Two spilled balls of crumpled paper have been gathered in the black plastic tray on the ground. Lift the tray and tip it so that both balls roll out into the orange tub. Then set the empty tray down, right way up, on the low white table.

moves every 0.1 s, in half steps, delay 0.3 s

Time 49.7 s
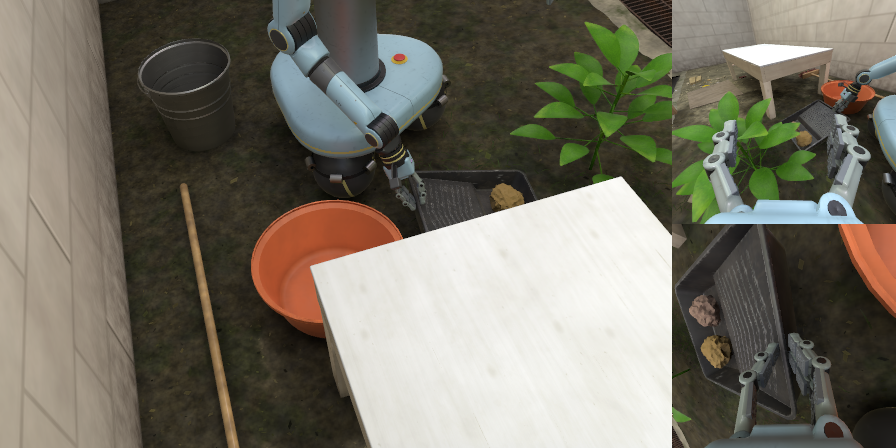C549 R521818549538591482408539503013e449721601 L627739637472517405405512530104e578697725

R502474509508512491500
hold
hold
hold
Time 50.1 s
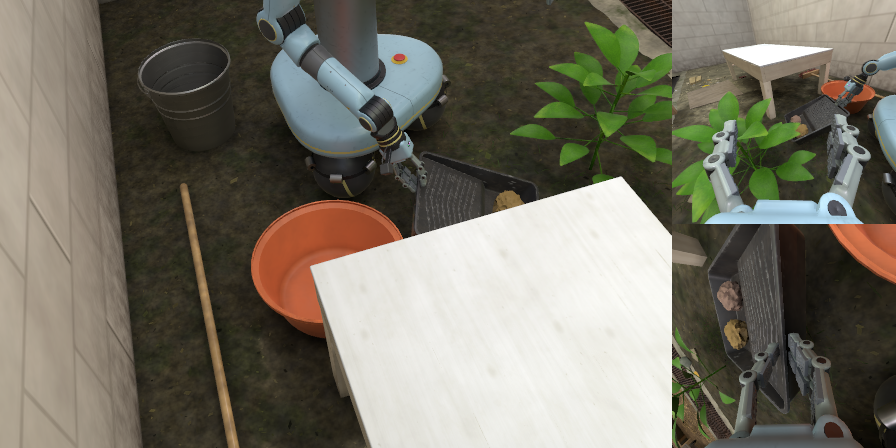C549 R521808552543589484413546518013e444718605 L627739637472517405405512530104e578697725

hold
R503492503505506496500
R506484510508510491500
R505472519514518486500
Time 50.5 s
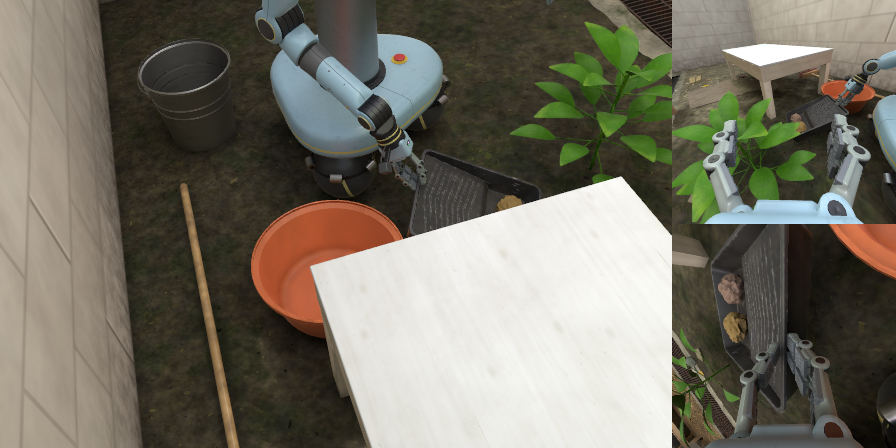C549 R522808552544588484414547519009e443718606 L627739637472517405405512530104e578697725

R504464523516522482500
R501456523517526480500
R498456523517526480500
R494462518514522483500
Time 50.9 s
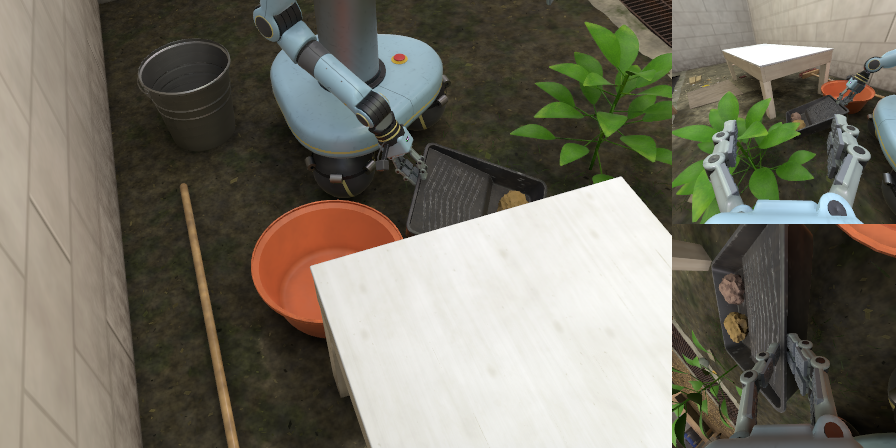C549 R522804554548587486419550530009e442717607 L627739637472517405405512530104e578697725

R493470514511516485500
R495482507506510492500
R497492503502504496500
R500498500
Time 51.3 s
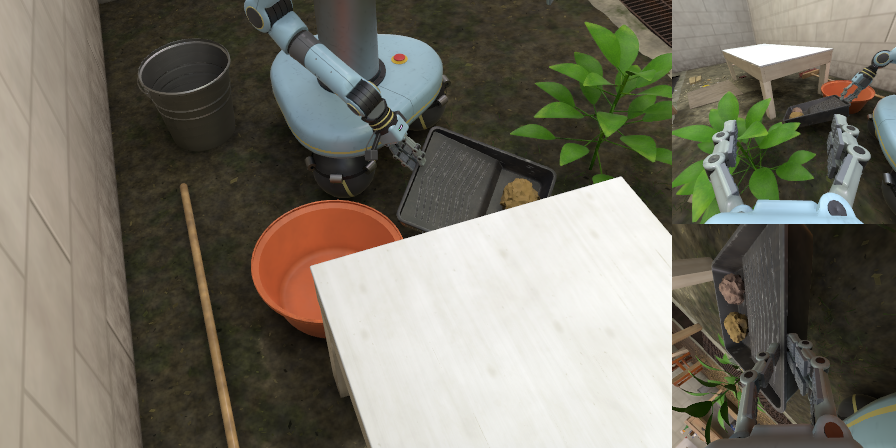C549 R522796559556582487432554550009e436713613 L627739637472517405405512530104e578697725

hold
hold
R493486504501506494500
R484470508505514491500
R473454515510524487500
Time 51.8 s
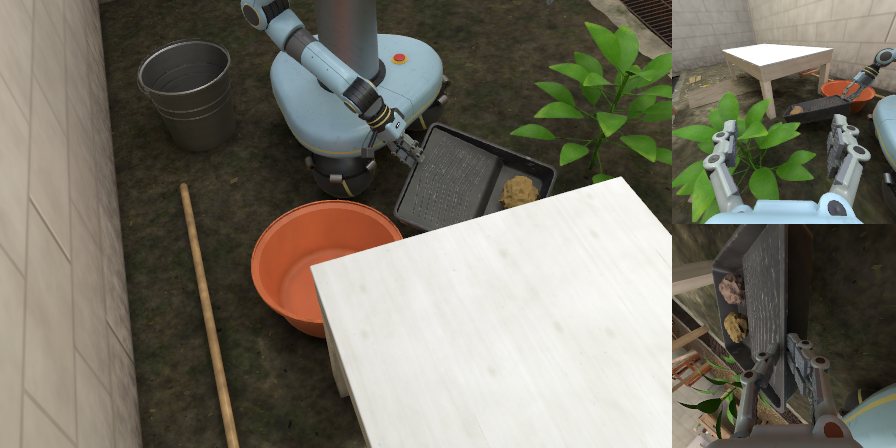C549 R521795559557581487434554552009e435713613 L627739637472517405405512530104e578697725

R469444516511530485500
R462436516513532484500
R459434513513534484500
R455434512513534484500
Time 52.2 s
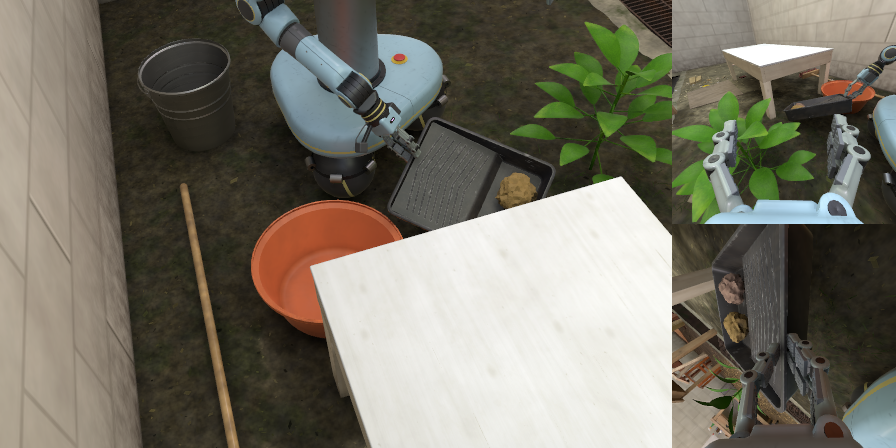C549 R518789561559579484443555562009e429707618 L627739637472517405405512530104e578697725

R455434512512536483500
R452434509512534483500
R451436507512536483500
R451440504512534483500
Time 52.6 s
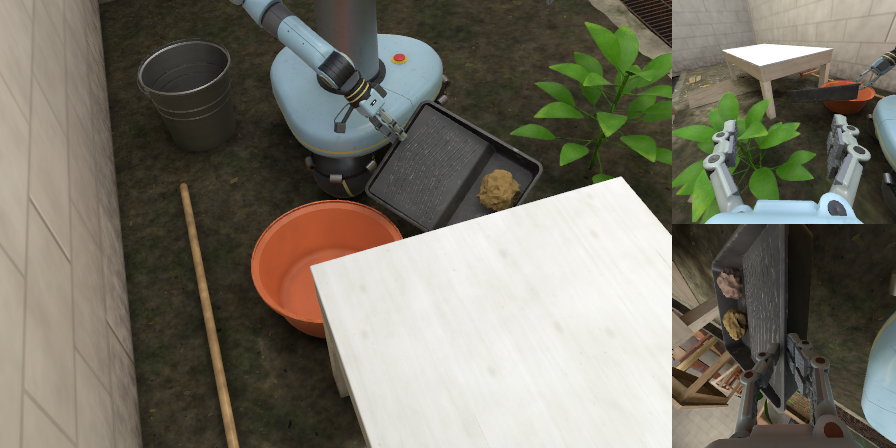C549 R509776564562575477465552578009e419696626 L627739637472517405405512530104e578697725

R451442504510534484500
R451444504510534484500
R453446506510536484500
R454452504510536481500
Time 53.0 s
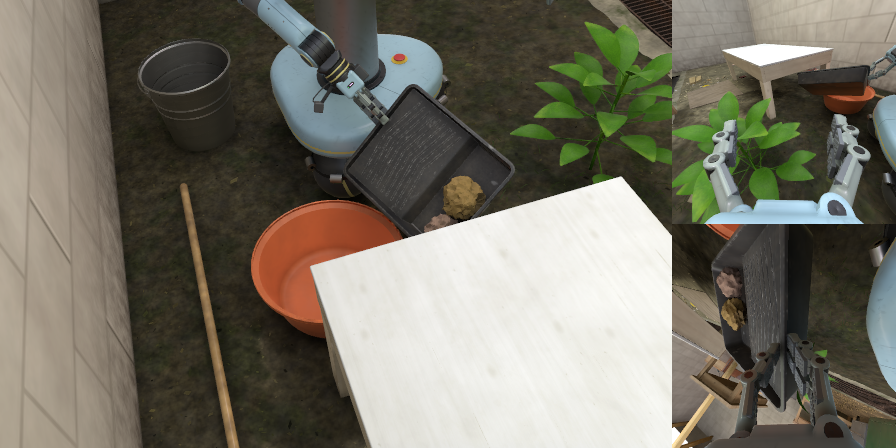C549 R499763565563571468492547588009e410683630 L627739637472517405405512530104e578697725

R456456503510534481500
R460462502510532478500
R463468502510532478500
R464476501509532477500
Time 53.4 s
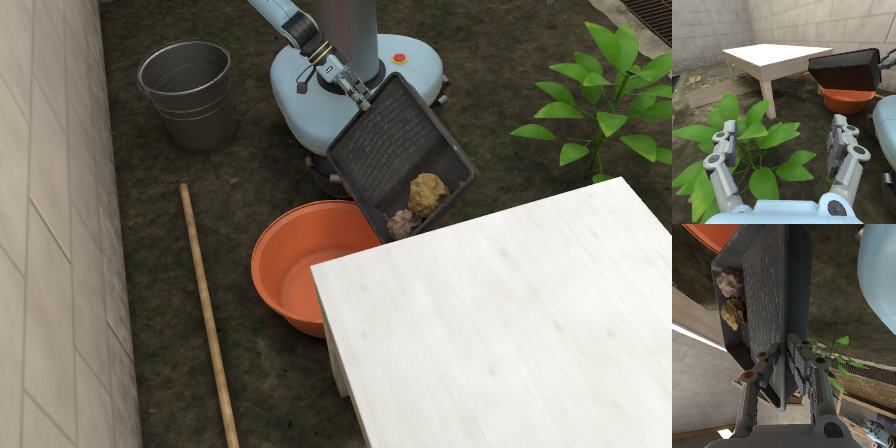C549 R491754567562568460516540590009e406672634 L627739637472517405405512530104e578697725

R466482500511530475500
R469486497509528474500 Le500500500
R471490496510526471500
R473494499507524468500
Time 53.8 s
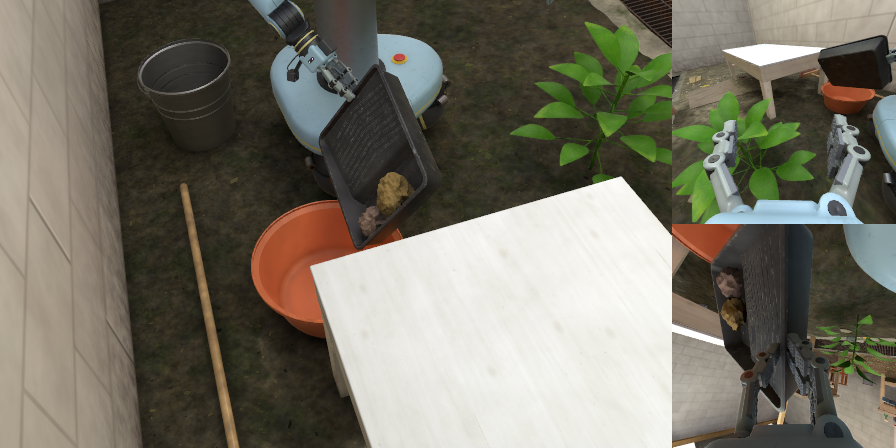C549 R483748568561562452541527587009e402661636 L627739637472517405405512530104e578697725

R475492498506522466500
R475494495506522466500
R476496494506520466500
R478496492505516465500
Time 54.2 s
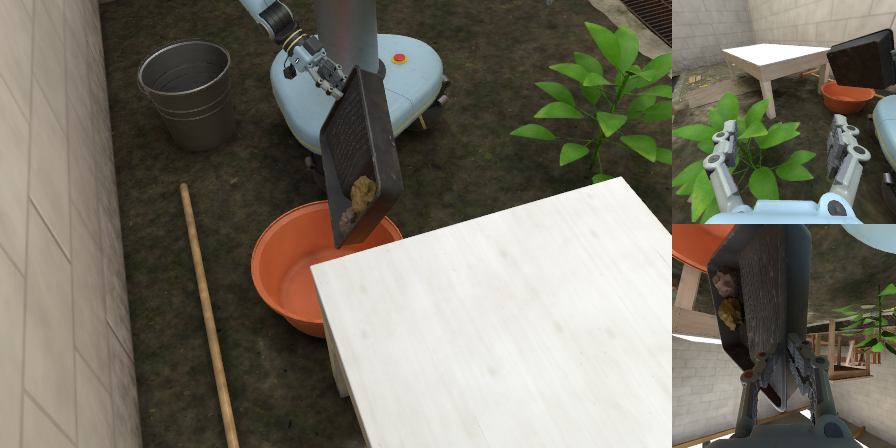C549 R477746567563554445560511579009e398657633 L627739637472517405405512530104e578697725

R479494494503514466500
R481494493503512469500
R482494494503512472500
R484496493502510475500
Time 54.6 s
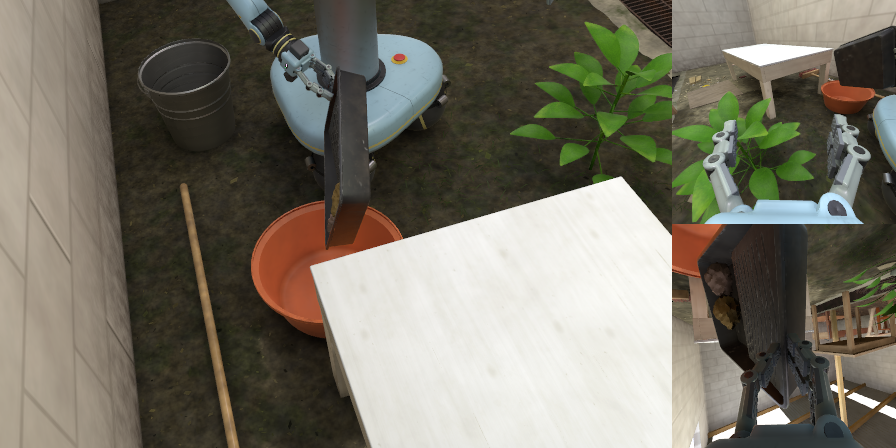C549 R473745566567542439570491571009e396657630 L627739637472517405405512530104e578697725

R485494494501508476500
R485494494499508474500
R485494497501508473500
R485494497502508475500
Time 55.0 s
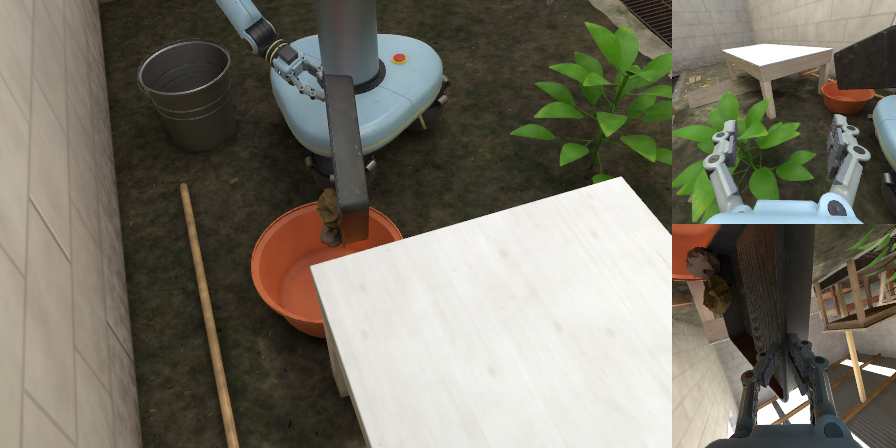C549 R469744565569529434572473564008e395660627 L627739637472517405405512530104e578697725

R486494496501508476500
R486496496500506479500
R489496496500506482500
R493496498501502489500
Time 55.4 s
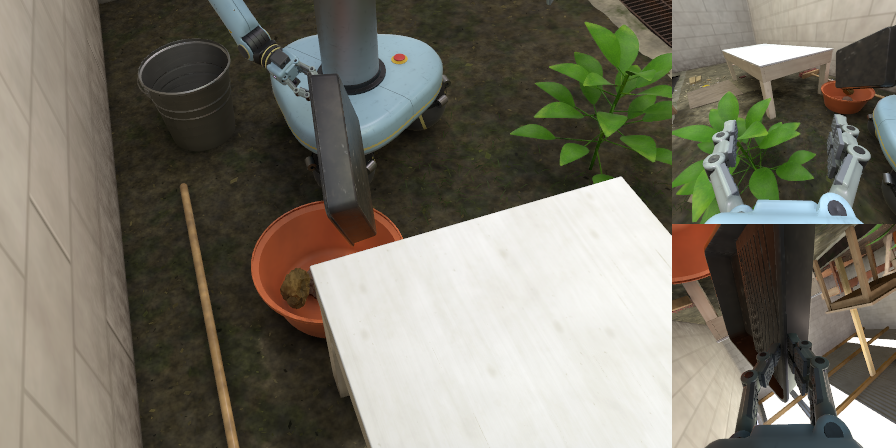C549 R466743564570518431570461560008e395663626 L627739637472517405405512530104e578697725

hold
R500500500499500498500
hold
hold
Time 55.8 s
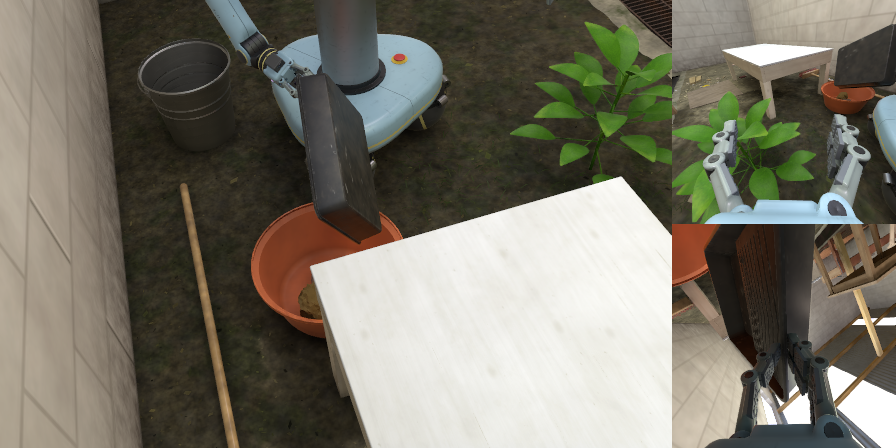C549 R464742563569511429566451557008e395665625 L627739637472517405405512530104e578697725

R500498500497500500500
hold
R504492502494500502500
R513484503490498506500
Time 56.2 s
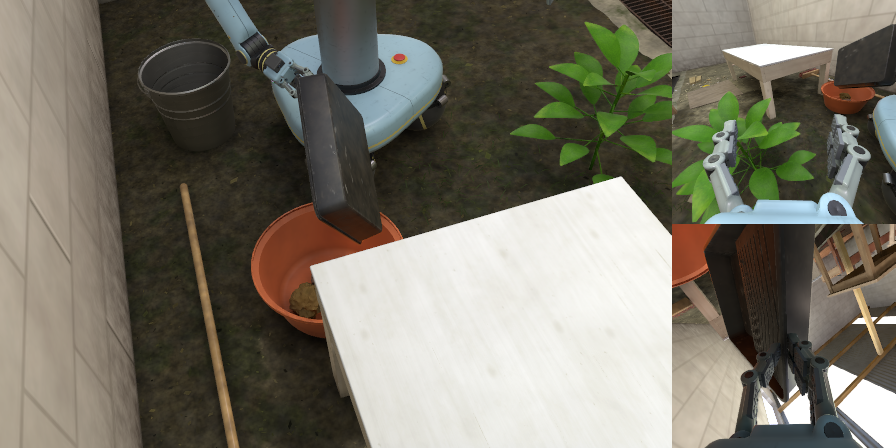C549 R464743563569511429566451557008e396665626 L627739637472517405405512530104e578697725

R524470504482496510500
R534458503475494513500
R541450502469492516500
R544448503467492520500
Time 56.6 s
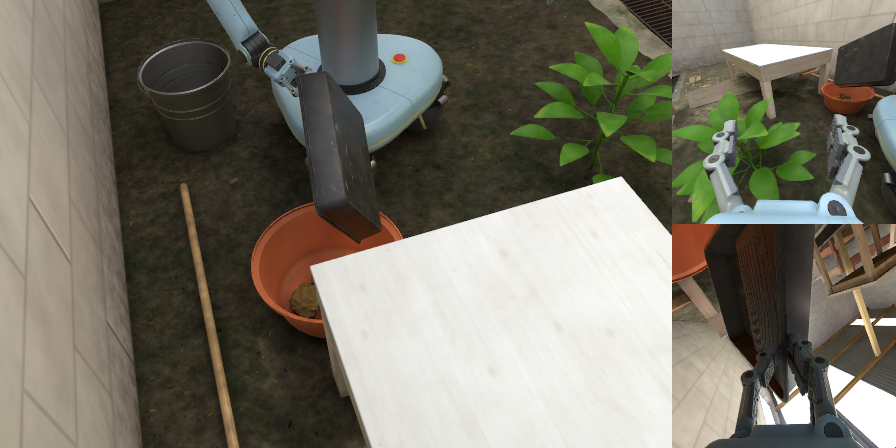C549 R465741564569510429567456560008e396664627 L627739637472517405405512530104e578697725

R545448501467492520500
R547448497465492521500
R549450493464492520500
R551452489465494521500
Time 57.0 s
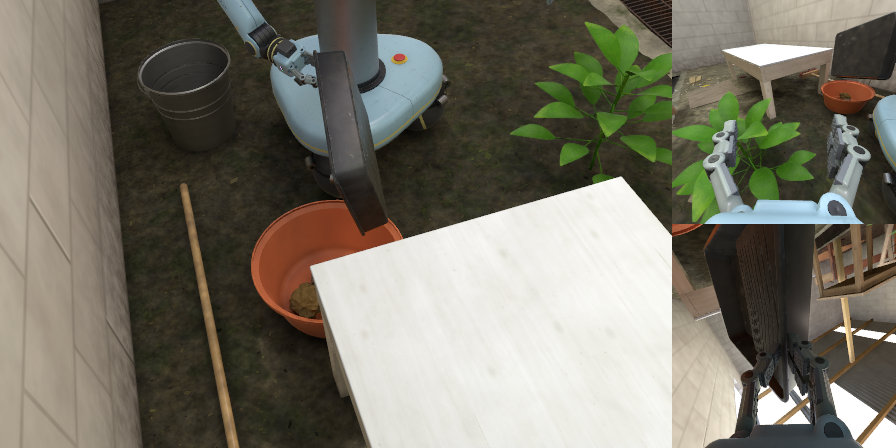C549 R473731564572504430569478569008e399662632 L627739637472517405405512530104e578697725

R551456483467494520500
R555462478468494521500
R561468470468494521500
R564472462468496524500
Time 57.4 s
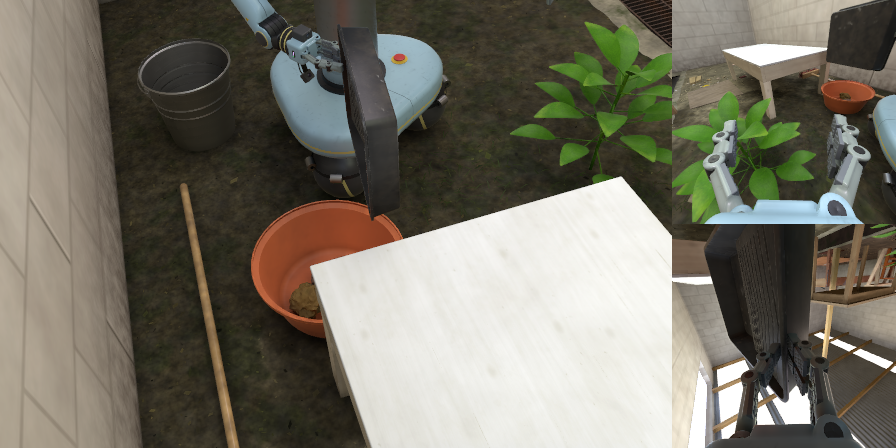C549 R482722563574500433567502574008e401661634 L627739637472517405405512530104e578697725

R570480452469498526500
R575488443471498527500
R580492433473500527500
R582494426475502529500
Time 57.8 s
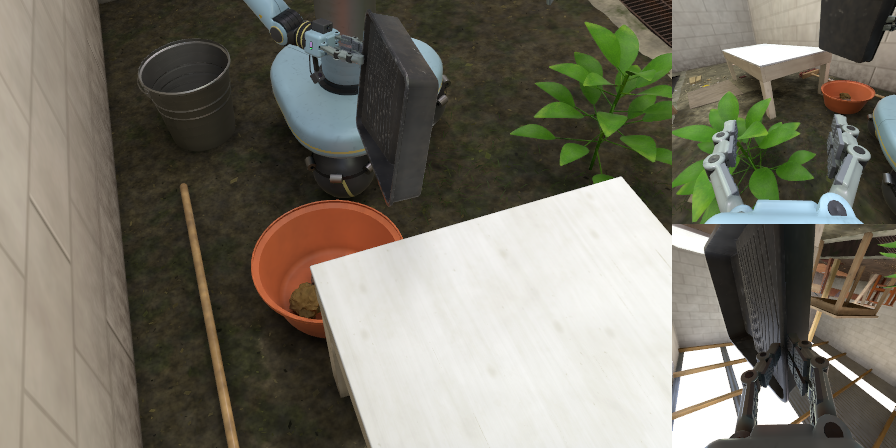C549 R496715556577499436561532573008e404670634 L627739637472517405405512530104e578697725

R582496421476502531500
R580496418479502531500
R576494413482504531500
R571494410483506533500
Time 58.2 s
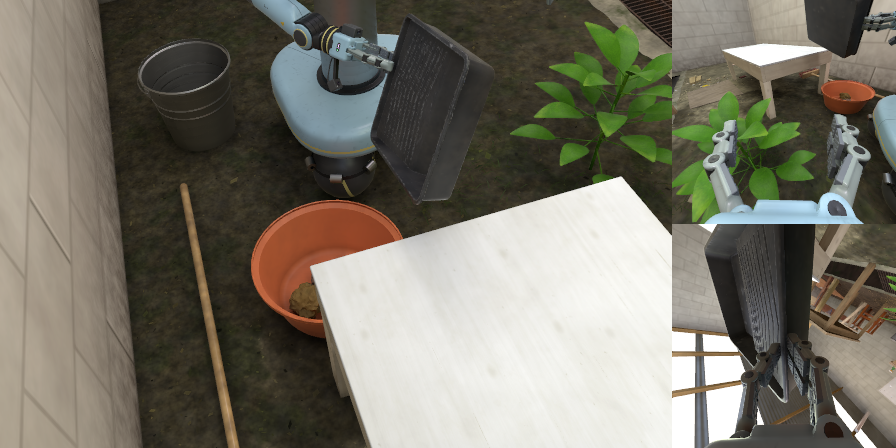C549 R511714542576503435552556564008e413689628 L627739637472517405405512530104e578697725

R565494404484508534500
R563492403487508537500
R560492400490508537500
R556496399491508536500
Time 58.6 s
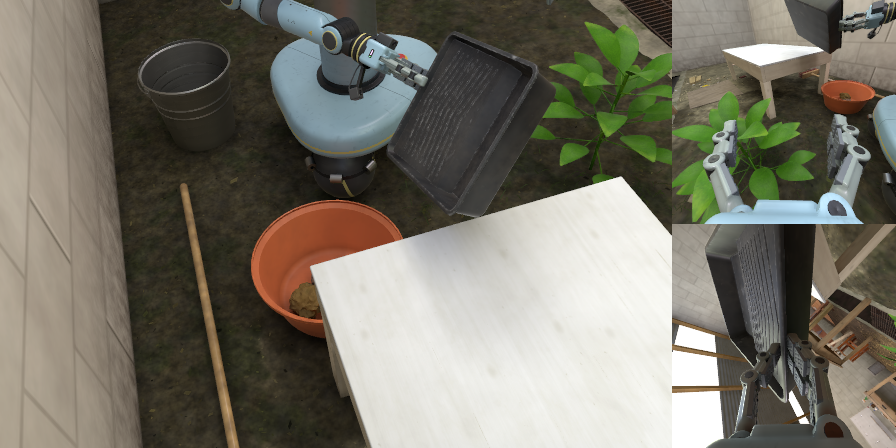C549 R524713527573511433541572557008e422704617 L627739637472517405405512530104e578697725

R552500397494508536500
R548504395497508537500
R545508395500508537500
R542514394501508536500
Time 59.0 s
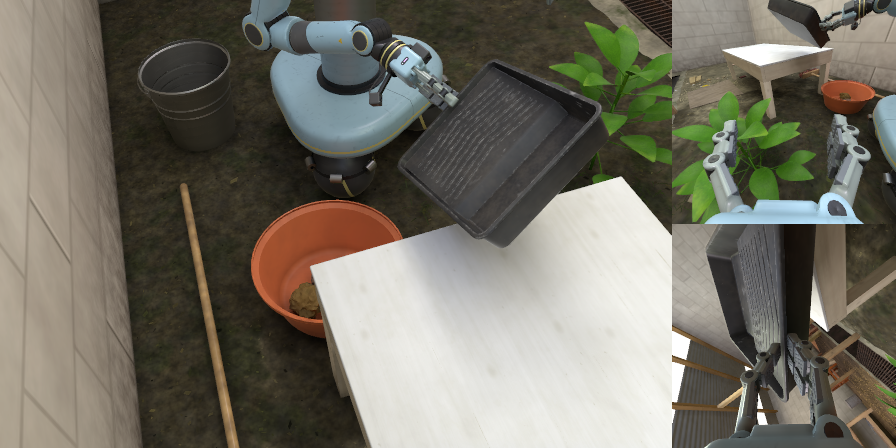C549 R537713505563527427521585549008e443721590 L627739637472517405405512530104e578697725

R539520394503508534500
R538524393504508533500
R535528395506506532500
R532528401507506530500
